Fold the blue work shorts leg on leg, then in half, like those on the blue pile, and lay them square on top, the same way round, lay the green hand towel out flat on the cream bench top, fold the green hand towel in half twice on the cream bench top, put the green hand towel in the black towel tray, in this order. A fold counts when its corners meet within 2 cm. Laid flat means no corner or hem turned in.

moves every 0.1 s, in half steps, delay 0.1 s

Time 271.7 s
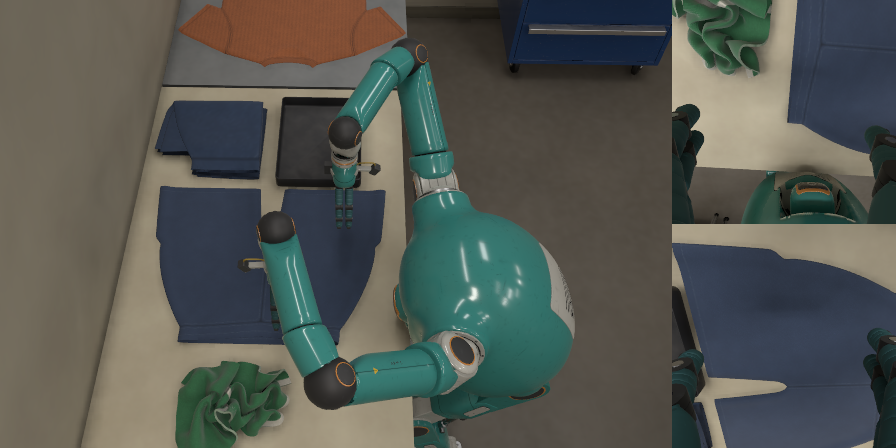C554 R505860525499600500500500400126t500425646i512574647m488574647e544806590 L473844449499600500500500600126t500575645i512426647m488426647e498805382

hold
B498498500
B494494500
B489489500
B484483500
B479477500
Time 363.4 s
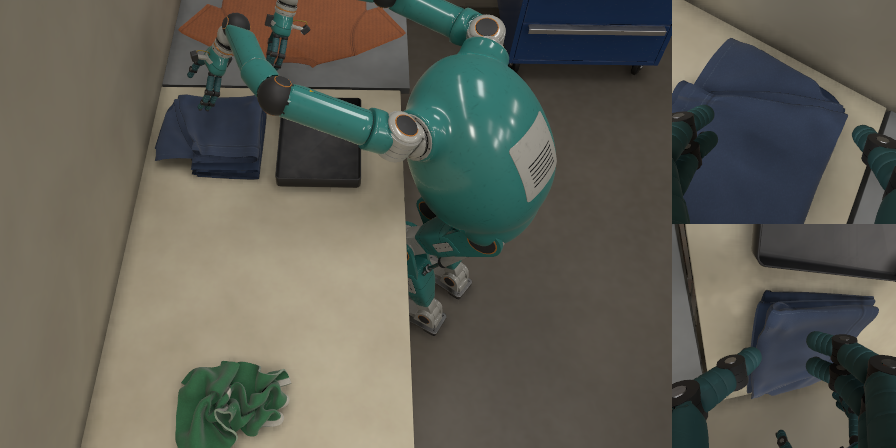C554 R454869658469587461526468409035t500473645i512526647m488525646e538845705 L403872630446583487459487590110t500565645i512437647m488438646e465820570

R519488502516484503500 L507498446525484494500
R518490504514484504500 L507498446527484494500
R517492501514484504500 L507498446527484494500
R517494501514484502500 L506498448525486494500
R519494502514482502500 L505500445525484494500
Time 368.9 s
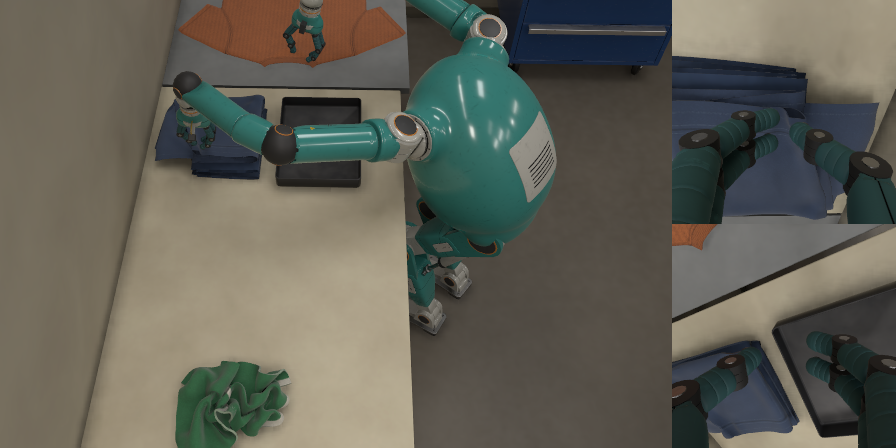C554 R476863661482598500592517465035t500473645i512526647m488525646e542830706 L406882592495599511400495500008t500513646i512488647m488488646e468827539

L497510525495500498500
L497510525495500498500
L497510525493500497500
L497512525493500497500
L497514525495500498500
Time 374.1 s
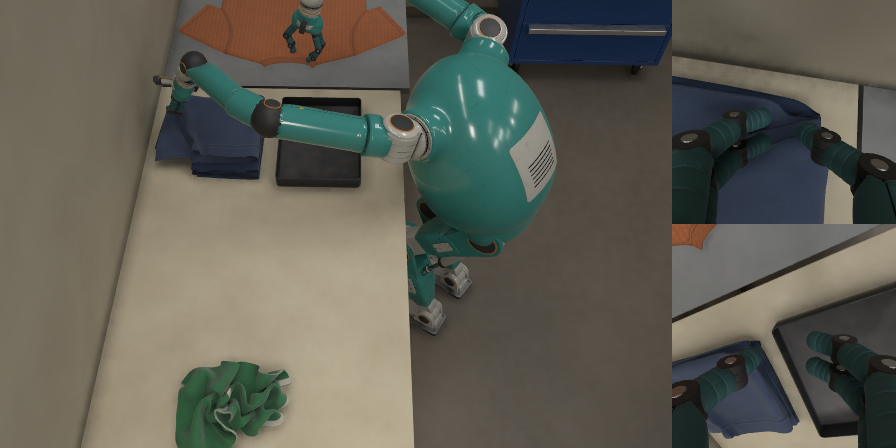C554 R476863661482598500592517465035t500473645i512526647m488525646e542830706 L382889636458586528501470595020t500519646i512482647m488482646e460836568

L499512502
L500510500
L500510500
L498510499
L500508500
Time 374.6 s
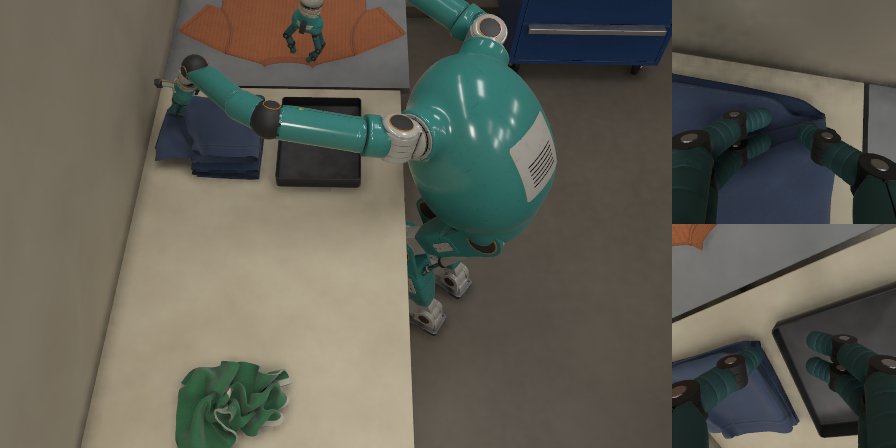C554 R476863661482598500592517465035t500473645i512526647m488525646e542830706 L382892636458586528501470595020t500519646i512482647m488482646e460837568

L500506500
L500506500
L500506500
L500506500
L500506500
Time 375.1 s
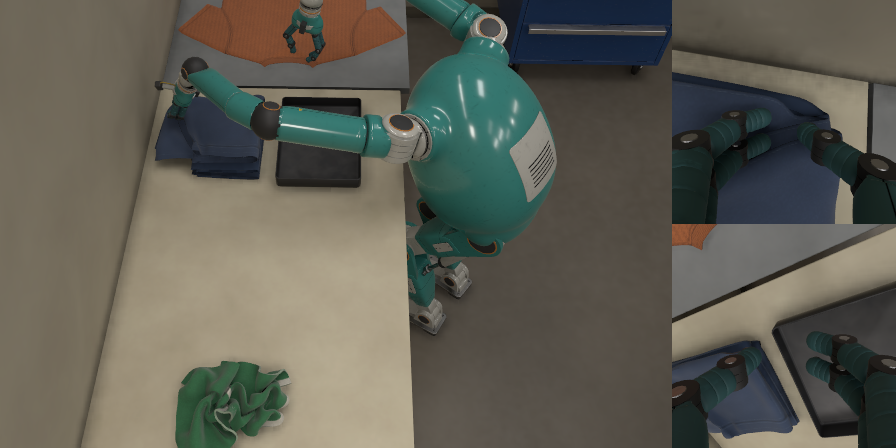C554 R476863661482598500592517465035t500473645i512526647m488525646e542830706 L382894636458586528501470595020t500519646i512482647m488482646e460838568

L500504500
L500504500
L500506500
L500506500
L500506500
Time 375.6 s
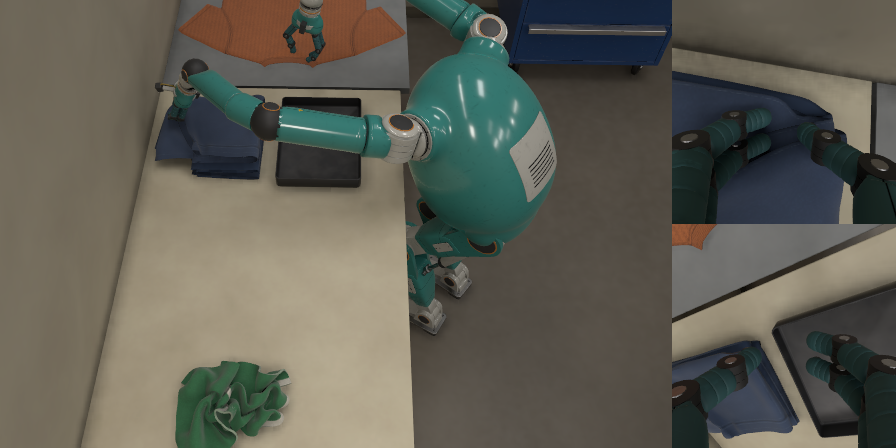C554 R476863661482598500592517465035t500473645i512526647m488525646e542830706 L382896636458586528501470595020t500519646i512482647m488482646e459838568

L500506500
L500506500
L500506500
L500500500
hold
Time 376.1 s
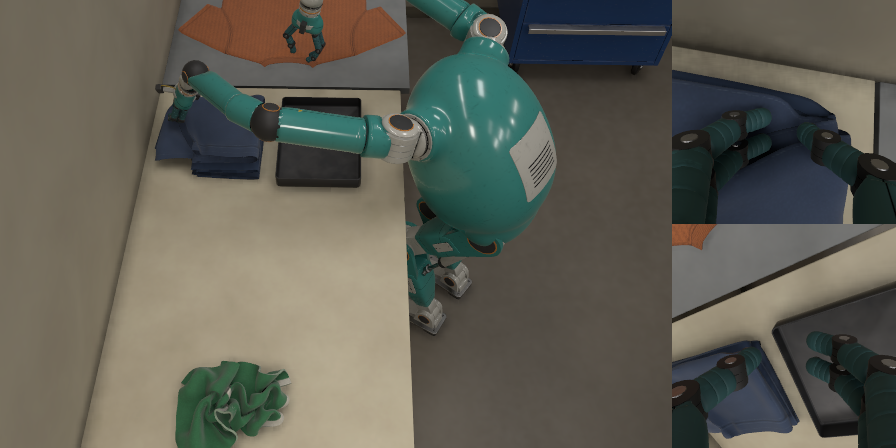C554 R476863661482598500592517465035t500473645i512526647m488525646e542830706 L382897636458586528501470595020t500519646i512482647m488482646e459839568

Lm500499501
hold
Lm500499501
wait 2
L501500503
L500502504
L499502506m500499500
L499502506m500499500
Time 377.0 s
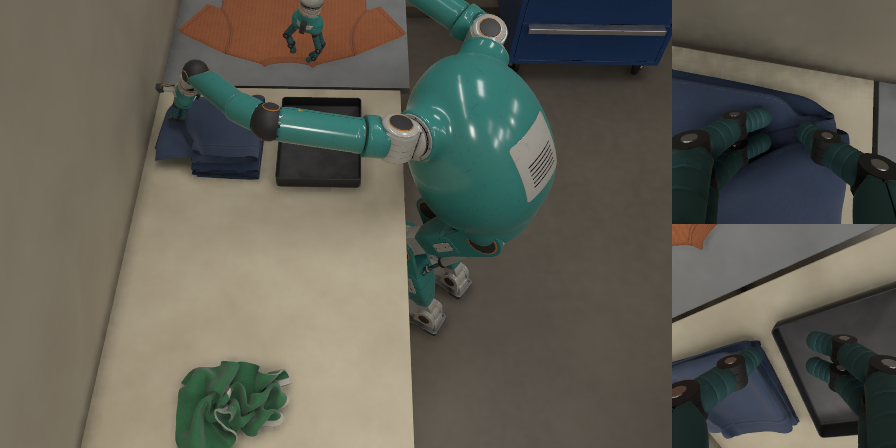C554 R476863661482598500592517465035t500473645i512526647m488525646e542830706 L382897636458586527501470595020t500519646i512482647m488482647e459839568

L499502508
L499502508
L499502506
L499502506
L499502506m500501500
